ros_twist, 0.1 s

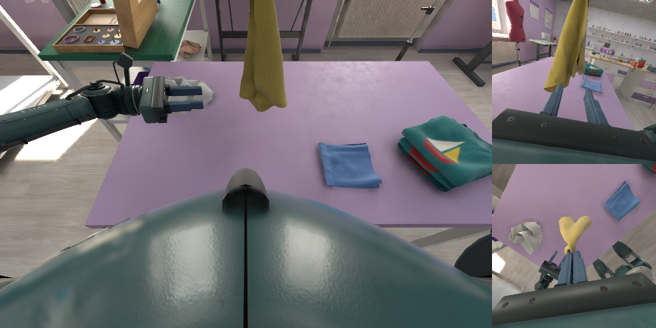R 524 -22 1223, 1 0 -100, -58 -82 -1, 2. L 496 116 987, 17 -98 -9, -98 -17 -1, 40. Base. Head 0 57. Camera 99 0 1309, 54 0 -84, 0 -100 0

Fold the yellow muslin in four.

right_twist: {linear: {x: 0.000, y: 0.000, z: 0.000}, angular: {x: 0.00, y: 0.00, z: 0.00}}
right_gripper: {position: 0.000}
left_twist: {linear: {x: 0.071, y: 0.002, z: 0.006}, angular: {x: -0.01, y: 0.00, z: -0.32}}
left_gripper: {position: 0.040}
cmd_vel: {linear: {x: 0.000, y: 0.000}, angular: {z: 0.00}}
head: {pan: 0.00, tilt: 0.00}
